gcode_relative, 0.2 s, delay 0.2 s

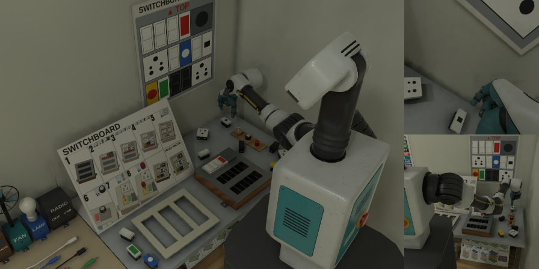R 604 -510 82, -1 1 -100, 98 -20 -1, 35, tips 15 12 125, 15 81 126, 6 43 74, -10 40 66, -21 39 60. Base. Camera -187 604 1051, 50 -60 -63, -77 -64 0

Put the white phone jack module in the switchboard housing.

G91 G1 X0.0 Y-0.9 Z-3.7 A0.0 B0.0 C0.0 S34.9
